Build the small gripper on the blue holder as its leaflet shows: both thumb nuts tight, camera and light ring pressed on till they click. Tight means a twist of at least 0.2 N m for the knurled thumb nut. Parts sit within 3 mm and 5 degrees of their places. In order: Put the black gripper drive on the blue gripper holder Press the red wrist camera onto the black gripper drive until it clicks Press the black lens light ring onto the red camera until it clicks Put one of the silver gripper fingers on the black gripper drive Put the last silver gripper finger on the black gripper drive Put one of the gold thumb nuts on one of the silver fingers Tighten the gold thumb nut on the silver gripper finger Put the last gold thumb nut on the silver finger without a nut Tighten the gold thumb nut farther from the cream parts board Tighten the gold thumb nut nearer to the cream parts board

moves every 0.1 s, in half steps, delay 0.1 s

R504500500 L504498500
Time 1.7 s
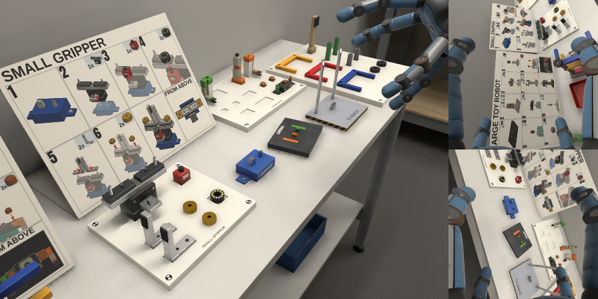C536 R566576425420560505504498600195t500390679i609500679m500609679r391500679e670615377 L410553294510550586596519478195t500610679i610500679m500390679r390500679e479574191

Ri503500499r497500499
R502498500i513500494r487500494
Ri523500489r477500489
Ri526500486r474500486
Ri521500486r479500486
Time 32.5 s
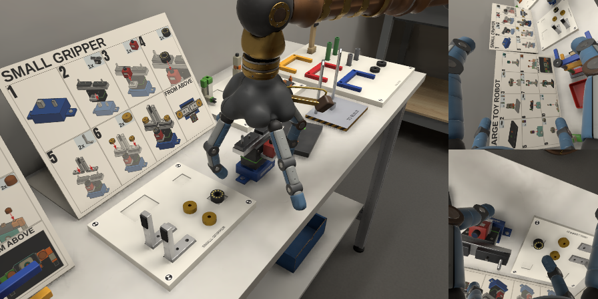C536 R507614398498600502408499460118t500426679i646500658m500563679r358500661e608544436 L410553294510550586596519478195t500610679i610500679m500390679r390500679e479574191

R452524487498532500500t500511500m500488500
R453524491500530500500t500512500m500487499
R457524493500526500500t500512500m500487494
R463522494500522500500t500512500m500488490
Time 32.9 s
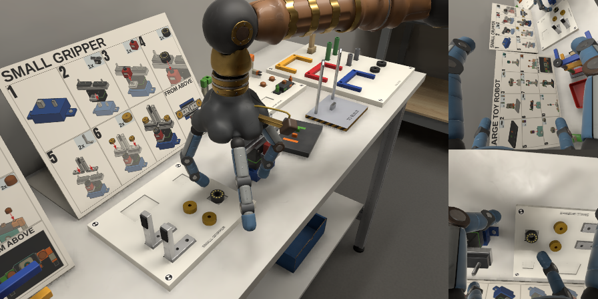C536 R496620396500600500401500484089t500439679i646500658m500548679r358500661e597548430 L410553294510550586596519478195t500610679i610500679m500390679r390500679e479574191

R475520497500516502500t500513500m500489487
R488520497500510502500t500513495m500489489
R498516498t500513490m500490494
R502510500t500511487m500496498
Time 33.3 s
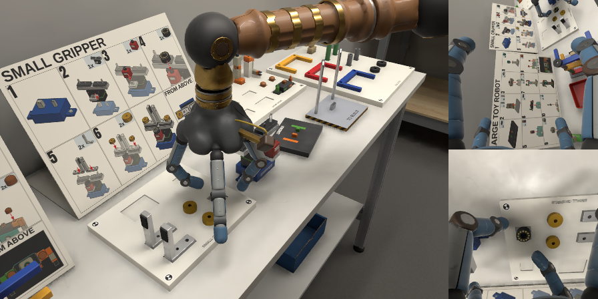C536 R491625395501600500400501496057t500456676i646500658m500533664r358500661e591551426 L410553294510550586596519478195t500610679i610500679m500390679r390500679e479574191

Rt500511489m500497499
Rt500509495m500498499
Rt500504501i498500502m500490495r498500498
R502498500t500495503i500500499m500499500r496500496
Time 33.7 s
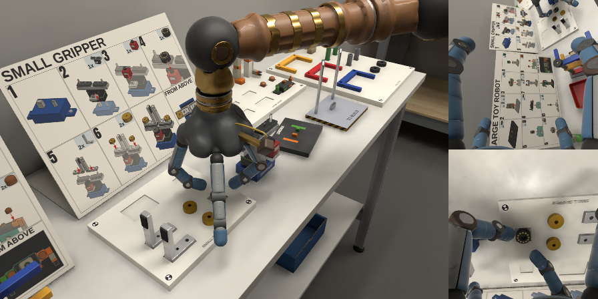C536 R491626395500600500400500495038t500470664i646500658m500528662r358500662e591552426 L410553294510550586596519478195t500610679i610500679m500390679r390500679e479574191

Rt500498498
Rt500501496i501500499
Rt500503497i503500497m500504501r497500497
R502504500i503500497
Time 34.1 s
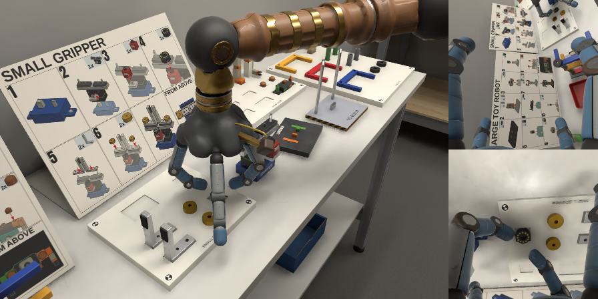C536 R491626395500600500400500495039t500468663i642500661m500527662r359500662e591552426 L410553294510550586596519478195t500610679i610500679m500390679r390500679e479574191

R502512500i505500496r497500497e496500496
R502520500r497500497
R504522502t500503500i504500496m500497500r493500494
R504520502t500505500m500495500
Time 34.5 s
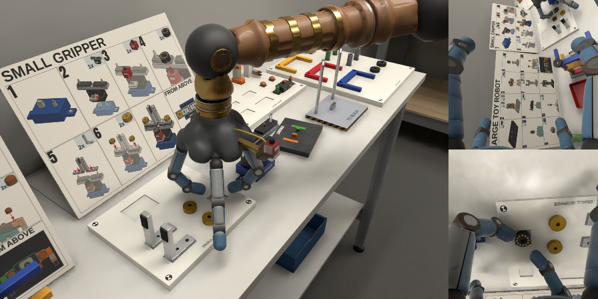C536 R491629395500600500400500495040t500470663i644500660m500530663r362500664e591552426 L410553294510550586596519478195t500610679i610500679m500390679r390500679e479574191

R502514500t500505500i502500498m500495500
Rt500505500m500495500
Rt500504500m500495500
Rt500504500m500495500
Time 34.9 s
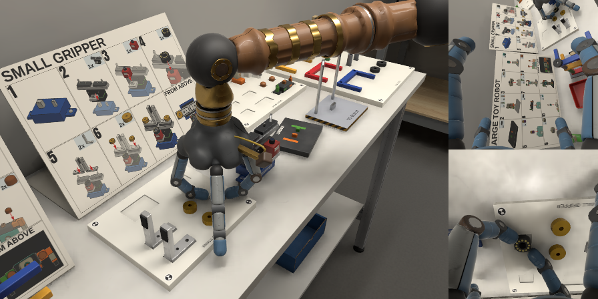C536 R491632395500600500400500495028t500476663i642500661m500524663r355500659e591554425 L410553294510550586596519478195t500610679i610500679m500390679r390500679e479574191

Rt500505500m500495500
Rt500501499m500498498
Rt500502498i500500499m500495496r502500502
Rt500502497i496500504m500494495r507500506
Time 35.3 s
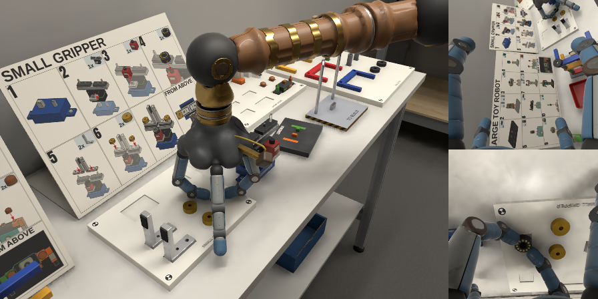C536 R491632395500600500400500495024t500478663i642500661m500522663r355500659e591554425 L410553294510550586596519478195t500610679i610500679m500390679r390500679e479574191

Rt500504497i493500505r510500508
Rt500504498i494500505m500495497r509500507
R504496500i493500505r507500505
R504492500i492500505r507500504
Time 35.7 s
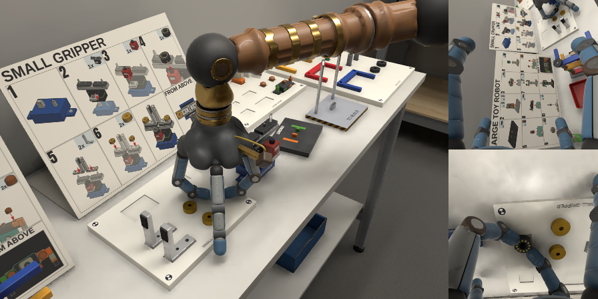C536 R491632395500600500400500495023t500478663i635500667m501521662r365500667e591554425 L410553294510550586596519478195t500610679i610500679m500390679r390500679e479574191

R502488502i495500503m499495498r506500504
R502486502i495500503r507500504
R506478499498498500500i495500503r507500504
R512470501498494500500
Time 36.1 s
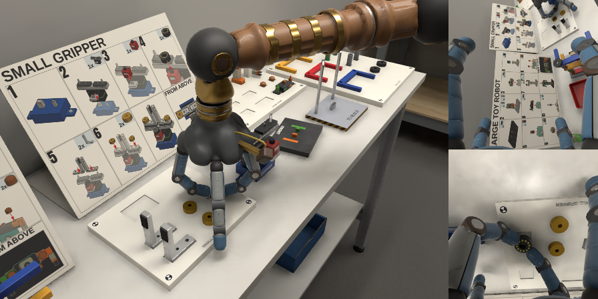C536 R491629395500600500400500495023t500479663i627500672m500521663r373500672e591554426 L410553294510550586596519478195t500610679i610500679m500390679r390500679e479574191

R533460504500478500500i496500502r505500502e520476520
R555452508500462500500e538468530
R568450513500450500500i498500501r504500502e552468534
R572452518500444500500i498500501e556470532
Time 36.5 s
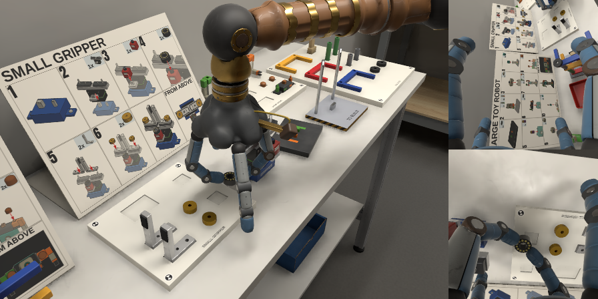C536 R499620396499600500403499474023t500479663i622500674m500521663r380500675e597549430 L410553294510550586596519478195t500610679i610500679m500390679r390500679e479574191

R567454527500442500500e558468530
R557456538500442498500e551464527 L502498500
R548458551500442498500e543462521
R539460560500444498500i498500500e542462519
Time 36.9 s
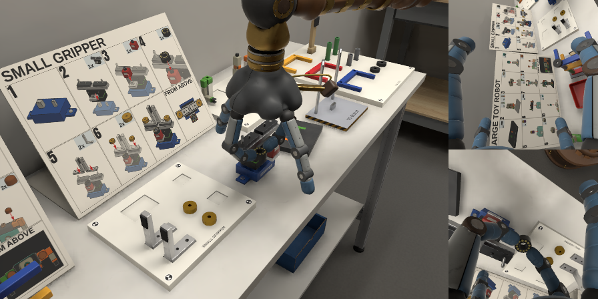C536 R513610403499600500425499434023t500479663i621500675m500521663r382500676e611541437 L410553294510550586596519478195t500610679i610500679m500390679r390500679e479574191

R533474561500448498500
R526492553500456498500
R516512532500474500500
R505522511
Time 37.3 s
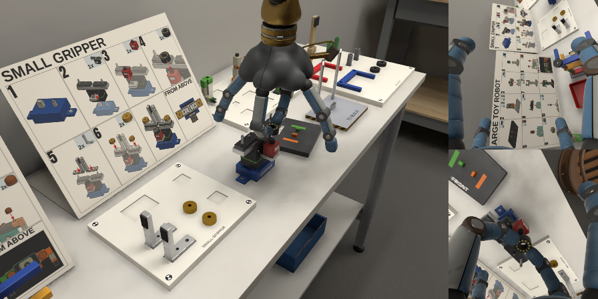C536 R519607416500600500453500412023t500479663i619500675m500521663r382500676e620536441 L410553294510550586596519478195t500610679i610500679m500390679r390500679e479574191

R502516502
hold
hold
hold
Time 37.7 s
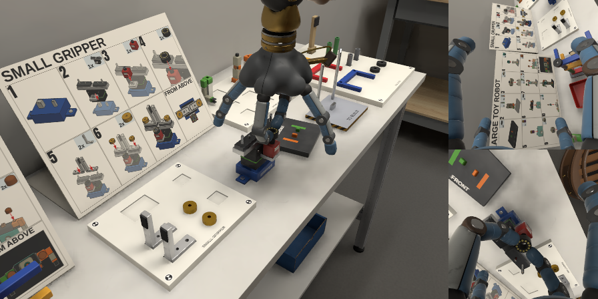C536 R519610416500600500455500411023t500479663i619500675m500521663r382500676e621537441 L409553294510550586596519478195t500610679i610500679m500390679r390500679e479574191

R504504500500502500500
R506510497502504500500
R504510498502504500500
R502506500500502500500
R502502502
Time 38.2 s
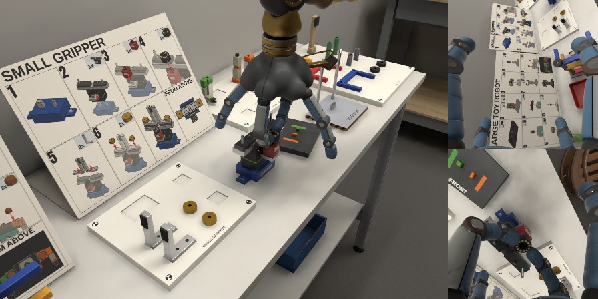C536 R519611416500600501453501412023t500479663i619500675m500521663r382500676e621538441 L410553294510550586596519478195t500610679i610500679m500390679r390500679e479574191

R502500502
R502500500
R502500498
R504500498
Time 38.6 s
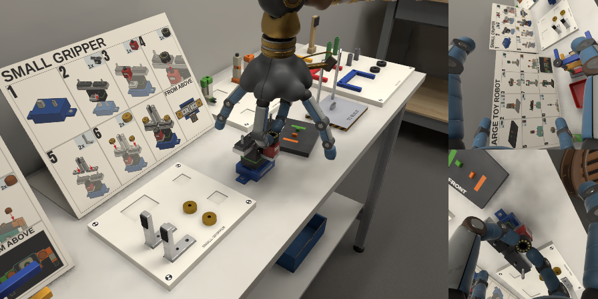C536 R519612416500600500452500412023t500479663i619500675m500521663r382500676e621539440 L410553294510550586596519478195t500610679i610500679m500390679r390500679e479574191

R506500499
R504500502
R502502502
hold
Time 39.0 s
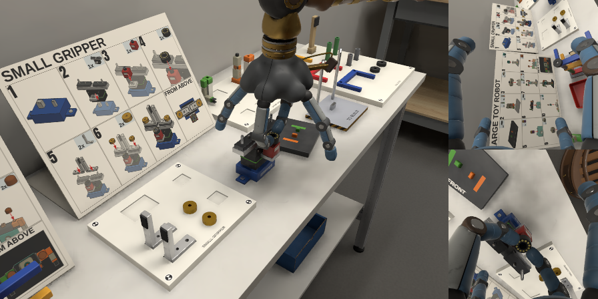C536 R519612416500600501452501412023t500479663i619500675m500521663r382500676e621539440 L410553294510550586596519478195t500610679i610500679m500390679r390500679e479574191

R502500500
R502500500
hold
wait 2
R504502500
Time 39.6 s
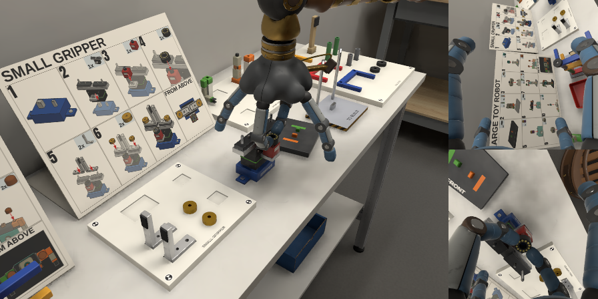C536 R519613416500600501452500412023t500479663i619500675m500521663r382500676e621539440 L410553294510550586596519478195t500610679i610500679m500390679r390500679e479574191

R504506500
R502508500
R502508500e494500499
Re494500499
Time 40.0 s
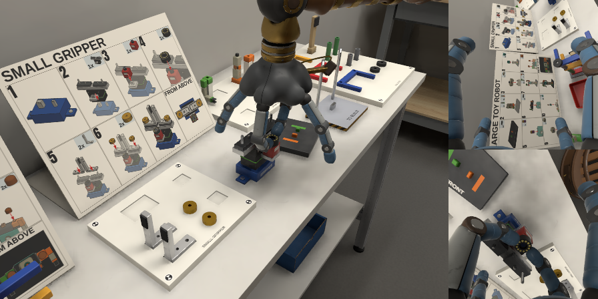C536 R519614416500600501452501412022t500479662i619500675m500521663r382500676e621540440 L410553294510550586596519478195t500610679i610500679m500390679r390500679e479574191

hold
hold
Rt500500501i501500500m500499501r499500499
R504504500t500483512i508500496m500514509r491500495
Rt500452521i515500492m500550521r483500490
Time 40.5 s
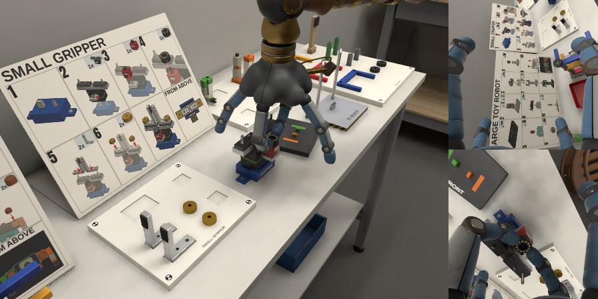C536 R519614416500600501452501412024t500478663i620500675m500521664r381500676e621539440 L410553294510550586596519478195t500610679i610500679m500390679r390500679e479574191

Rt500434517i516500490m500573517r478500486
Rt500444506i516500489m500570505r482500487
Rt500464497i514500489m500543495r488500491
Rt500477495m500520495
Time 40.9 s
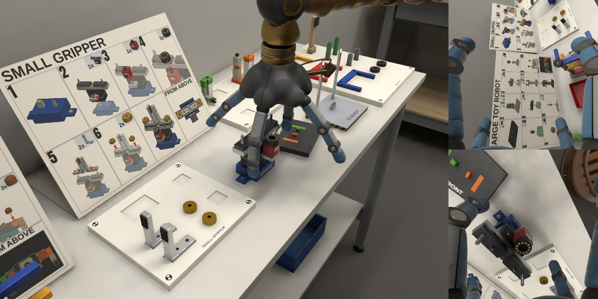C536 R519615416500600501452501412170t500408683i639500663m500597683r358500661e621540440 L409553294510550586596519478195t500610679i610500679m500390679r390500679e479574191

hold
Rt500495499
Rt500499500
Rt500499500m500501500
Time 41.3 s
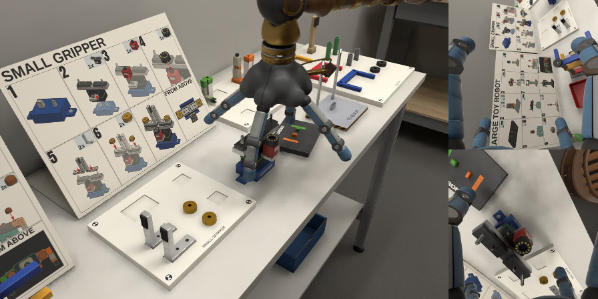C536 R519615416500600501452501412195t500391679i646500658m500609679r354500658e621540440 L410553294510550586596519478195t500610679i610500679m500390679r390500679e479574191

R502494500t500510500m500495500
R502484500t500512500m500489500
R504468500t500511500m500489500
R504448502t500506499m500489499
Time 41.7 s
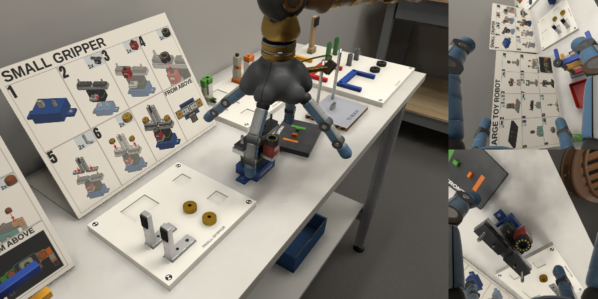C536 R519612416500600500452500412179t500402679i646500657m500601679r354500658e621539440 L409553294510550586596519478195t500610679i610500679m500390679r390500679e479574191

R500434498t500505499m500489499e491462505
R495424489t500504500m500489500e482456504
R483426478500502500500t500506500m500488500e470462499
R467442459500504500500t500507500m500487500e449474492
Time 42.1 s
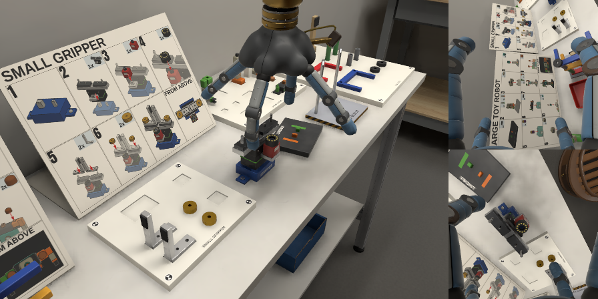C536 R518597414500600501452501412160t500408679i646500657m500587679r354500658e620531442 L410553294510550586596519478195t500610679i610500679m500390679r390500679e479574191

R458466446500506498500t500508500m500488500e434484485
R451490439500506500500t500508500m500488500e427494480
R449506435498506500500t500508500m500488500e427504476
R451514435498506500500t500508500m500488500
